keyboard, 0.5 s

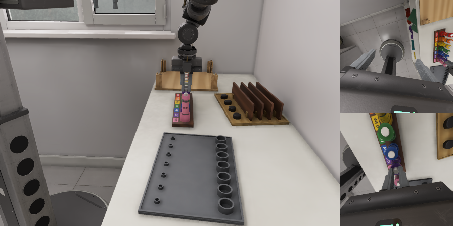R 63 339 952, 0 100 0, 100 0 -6, 14. L -295 55 1279, 0 100 0, 85 0 -52, 110. Camera 473, 0 42 91, 100 0 0

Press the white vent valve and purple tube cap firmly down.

R> r4 x1
